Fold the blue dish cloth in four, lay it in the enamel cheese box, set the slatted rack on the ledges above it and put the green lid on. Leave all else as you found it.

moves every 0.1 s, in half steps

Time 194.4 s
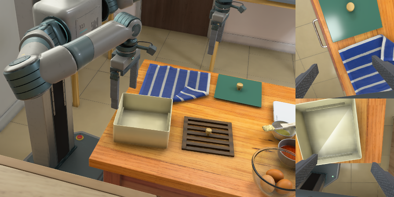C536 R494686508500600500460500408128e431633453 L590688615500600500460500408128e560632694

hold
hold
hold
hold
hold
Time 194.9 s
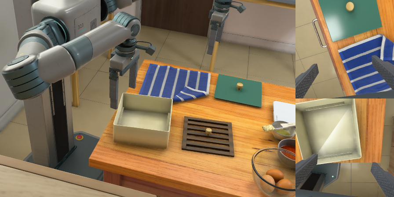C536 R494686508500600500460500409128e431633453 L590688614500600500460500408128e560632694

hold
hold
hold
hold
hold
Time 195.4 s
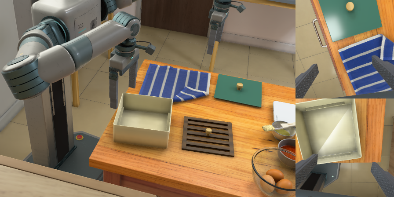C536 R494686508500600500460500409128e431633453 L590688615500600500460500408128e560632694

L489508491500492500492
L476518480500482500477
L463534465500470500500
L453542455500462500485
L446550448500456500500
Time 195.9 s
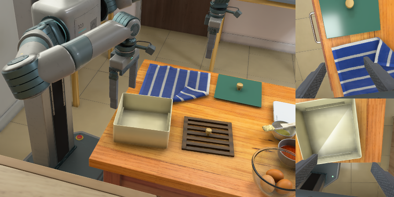C536 R494686508500600500460500408128e431633453 L584693609500600500476500403090e561633691

L444550444500454500486
L444552444500452500500
L444552444500454500485e511506453
L444552444497454500500e510506451
L445552446498454501485
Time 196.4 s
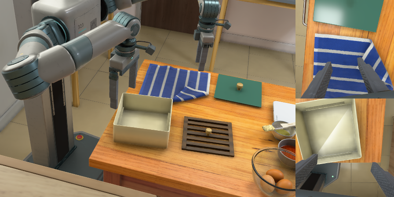C536 R494686508500600500460500408128e431633453 L573705597500600500509500400048e564634682

L445554446498452501500
L446556448500454500494
L454554456500462500500
L467548467499472498500
L480534482498484501500
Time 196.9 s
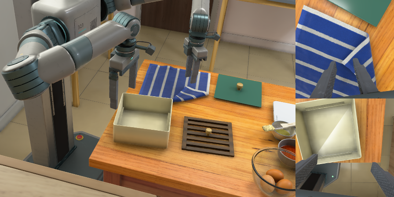C536 R494686508500600500460500408128e431633453 L564716587500600501537501407040e566637671

hold
L496504501
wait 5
L498498504
hold
hold
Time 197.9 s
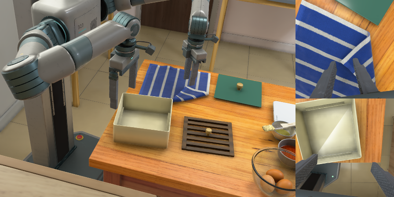C536 R494686508500600500460500409128e431633453 L563717586499600500538500408040e566638671

hold
L496514501
L493528497499500498500
L493540497
L496540498e504518492
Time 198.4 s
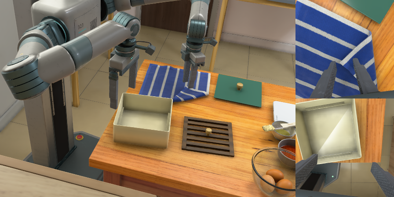C536 R494686508500600500460500409128e431633453 L562722586500600500538500408040e566640670

L498536501
L497530502
L498520504
hold
hold
hold
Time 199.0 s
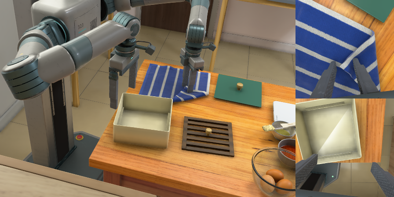C536 R494686508500600500460500408128e431633453 L562727586500600500538499408040e567643669

hold
hold
L498500501500500500490
L497500502500500500490
L497500502500500500490
L497500502501500502490
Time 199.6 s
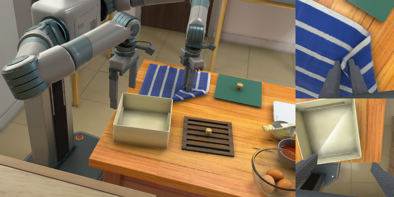C536 R494686508500600500460500409128e431633453 L562727586501600499538499408020e567643670

L497500502501500502490
L497500502501500502490
L497500502500500500493
L497500502500500500495
hold
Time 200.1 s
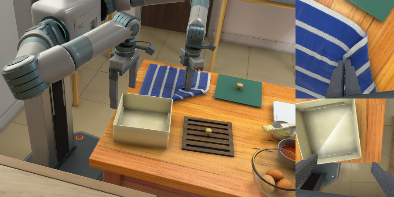C536 R494686508500600500460500408128e431633453 L562727586500600500538500408004e567643669

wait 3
L501482494
L506464484
L515446465
L522440448
L528446432
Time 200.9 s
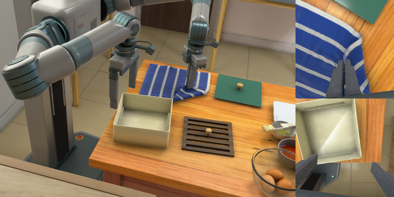C536 R494686508500600500460500409128e431633453 L564720581500600500538500408004e566640665

L531458419
L535480414
L535500411
L533524418
L529540426
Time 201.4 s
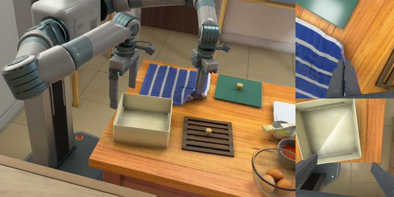C536 R494686508500600500460500408128e431633453 L572716563499600500538500408004e565640648

L522550445e493532434
L515548462
L507532483
L504516495499500498528
hold
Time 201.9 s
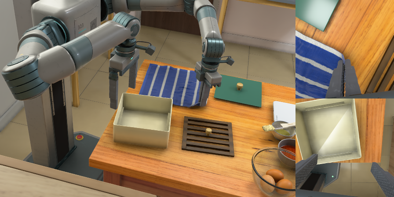C536 R494686508500600500460500408128e431633453 L575725555500600500538500408015e564645639

L500500503
hold
R499500506500500500491 L498496501
R506504525500498500500 L501478494
R515510548500496500479 L505456487
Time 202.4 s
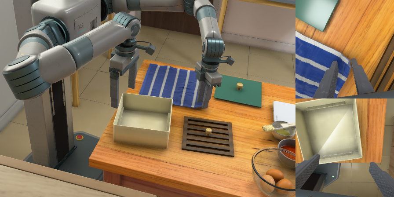C536 R494687510500600500460500408106e432633453 L575724554500600500538500408032e564645639

R526516579500492500500 L506444481500508500500
R534522601500490500484e599478533 L506444481500516500503
R539528617500490500500e614474544 L501458487500524500500
R539530624500490500484 L498472494500528500500
R540530626500490500500 L496486501499530498500
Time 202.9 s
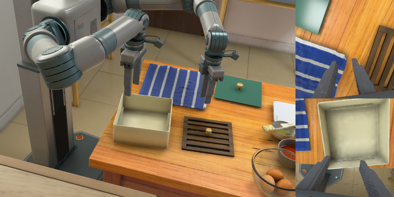C536 R502692531499600500466499406071e452628460 L576715551500600500526500403035e563641635

R540530626502488499484 L493494505499532498500
R540530626502488499500e622492573 L490500507500536500500
R540532623502488499486e617494579 L489506508500540500504
R537542618502488499500 L487512509500544500500
R534558608502488499500 L487516509500544500504
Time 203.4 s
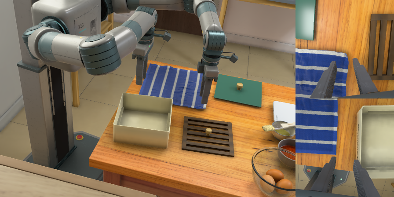C536 R510700556500600500474500403041e477626476 L574716552500600500498500400040e563642636

R526582582502488499500 L489520508500538500500
R515600553502488499500e565560540 L490524507500530500500
R507598527 L493520505500518500500
R501582512502494499500
R499550506
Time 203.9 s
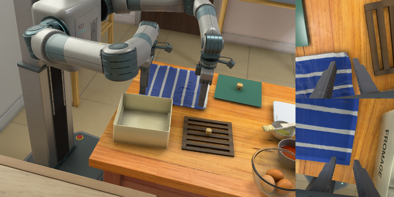C536 R513718565499600500481500402041e490636484 L573720553500600500481500402040e564644637

R497524502
R497506502499500498500
hold
hold
hold
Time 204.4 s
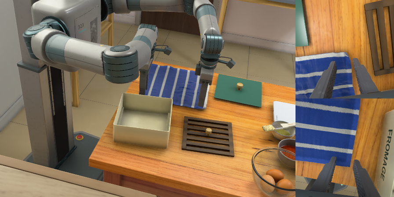C536 R513720565500600500481500402041e491638485 L573720553500600500481500402040e564645637

R503512500 L500512503
R506524501 L502524506500502500500
R506536501 L502536506
R504536502 L503536505
R500534503 L500534503
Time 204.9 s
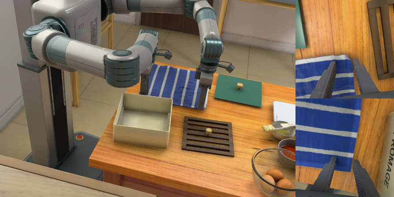C536 R514726565500600500481500402041e492642485 L574726554500600500480500402040e564648638

R498528501 L500526503
R497518502 L497518502
R498508501500500500497
hold
hold
L498506501
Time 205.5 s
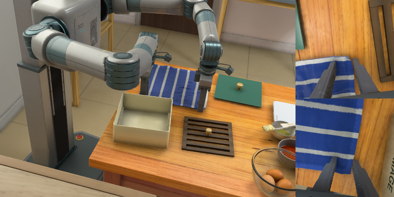C536 R514728565500600501481501402038e493644485 L574728554501600500480500402040e565649637

L498506501498500501500
hold
hold
hold
R497504500498500501490 L498506501498500501490
R497504500498500501490 L497506502498500501490
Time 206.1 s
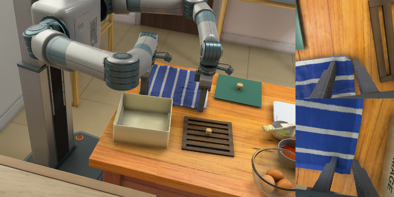C536 R514728565500600501481501402029e493645485 L574728554500600500480500402039e565649638

R494504499498500501490 L497506502500500500490
R494504499498500501490 L496506501500500500490
R496504498498500501490 L496506501500500500490
R496504498498500501491 L497506500498500501490
R496504498498500501494 L497506500498500501490
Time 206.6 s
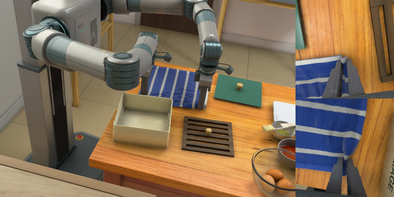C536 R514728566500600501481501402010e493645485 L574728554501600500480500402011e565649638

R496504498498500501495 L497506500498500501494
L497506500498500501494
hold
hold
R497482507498500501490 L499484508500500500500
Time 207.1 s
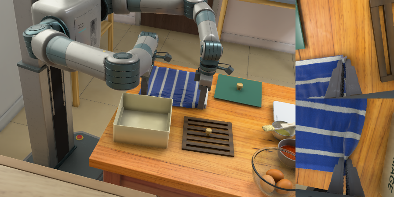C536 R514728565500600501481501402005e493645485 L574728554500600500480500402006e565649638

R500458517e507466517 L500460517500500500490
R505432535 L505432535
R509416555 L508414553
R511416571 L512412570e503448564
R513422584 L516422582
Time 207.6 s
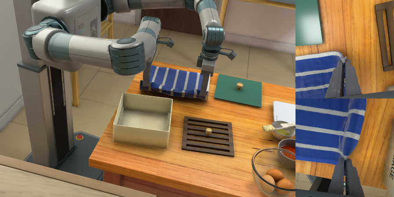C536 R515714574500600500481500402005e496635492 L575714563500600499480499402005e565642646

R516436592 L519436589
R518450598 L521450595
R519466604e545474595 L521464603
R519480607 L522478607
R518496609 L522496607
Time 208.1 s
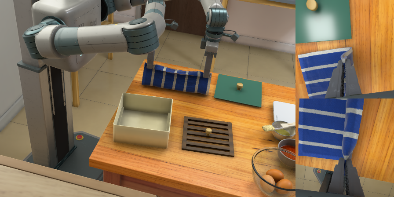C536 R519706593499600499481499402005e505628511 L579706581500600499480499402005e566637666

R518512609 L520512605
R518530605 L520530601
R516546596 L518546595e496530584
R514564586 L515562584e495534572
R512574572 L515574573e495538562
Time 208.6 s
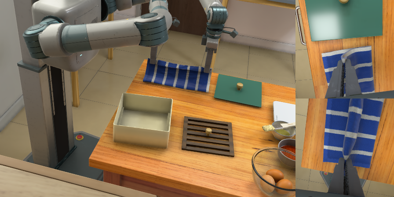C536 R523714616499600499481499402005e514632531 L584714604500600499480499402005e565641685

R508574556 L509574555
R504564537 L507564537
R501542519 L501542519
R499522506500500497527 L499518506500500500527
L497504500
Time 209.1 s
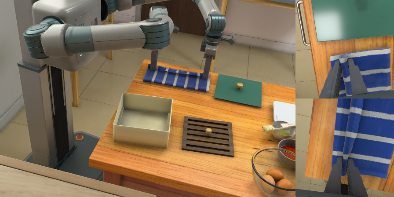C536 R524724622500600500481500402027e517639540 L586724610500600499480499402031e564647692

R497500500
hold
R498494501 L498494501
R499478508500502500500 L500478510
R500460514500504500500 L502456516
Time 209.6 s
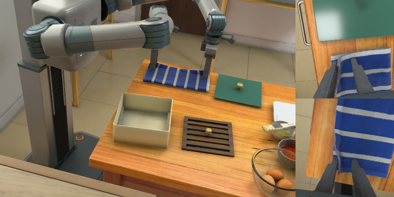C536 R524723623500600500480500402032e517639540 L586723611499600499480499402032e564647692

R500450517500512500500e495470513 L502436523
R500454514500520500500e494468512 L502422523
R499466506500526500500 L502416520
R497476500500528500503 L499414520
R498484497502528499500 L487414536502500499500
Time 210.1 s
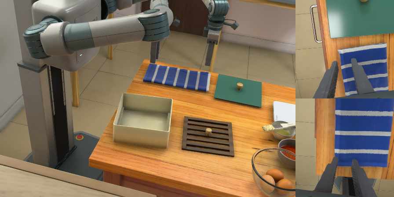C536 R525716625500600499466499406035e516633543 L586707616500600499481499402032e562641697

R497488495502528499500 L471418562
R497490495500528500500 L454438591e461476586
R497492495500528500500 L443458611
R495494493500530500500 L440474620
R497496492500530500500 L438480624
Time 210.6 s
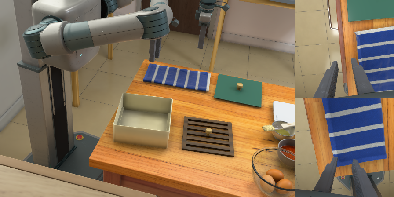C536 R525714624500600500447500415035e515630542 L577697635501600499480499402032e553637714

R496498491500530500503 L438482624
R496498491500528500500 L437482623
R496498491500528500500 L438482624
R496498491500528500500 L438482624
R495500489500532500500 L437484625
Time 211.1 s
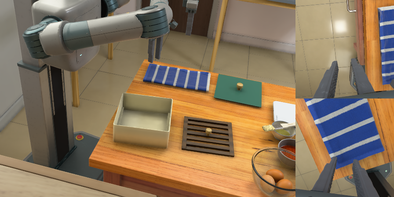C536 R524714622500600500431500428038e514629540 L565693661501600499480499402032e538643737

R495500489500534500500 L439484621
R495502486500540500503 L444486608
R495502486500542500500 L455486588
R496502483500546500500e493484493 L469490556
R495502482500546500500
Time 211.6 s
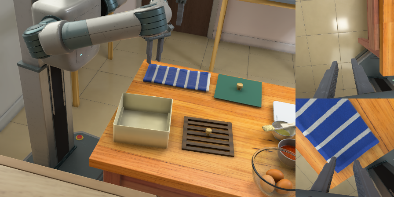C536 R524715620500600500413500451041e513627538 L555691680500600499480499402032e522652752

R495504482500546500500
R494504485500546500503
R494504485500546500500
R494504485500546500500
R494506485500546500500
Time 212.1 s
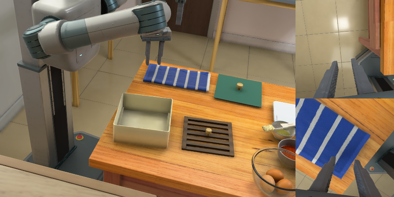C536 R523716617499600500402499483044e512624536 L555691681500600500480500402032e521652753

R494506485500548500500 L497498500
R494508485500546500500
R494510485499544498503
R495514486499538498500
R495516489500530500500
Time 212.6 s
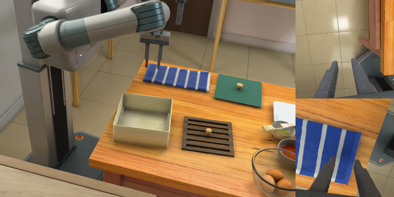C536 R523718614500600499401500514044e511622535 L555691681500600500480500402032e521652753

R495512493502518499500
hold
hold
R497500500500500500500
hold
hold
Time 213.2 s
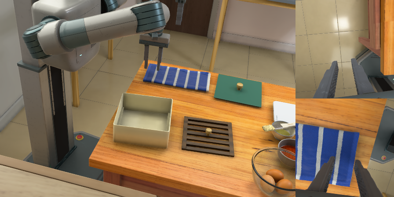C536 R522720613500600500402500520047e511622535 L555691681500600500480500402032e521652753

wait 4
R496496498 L495496496
hold
hold
hold
R497498500
hold
hold
R497508500
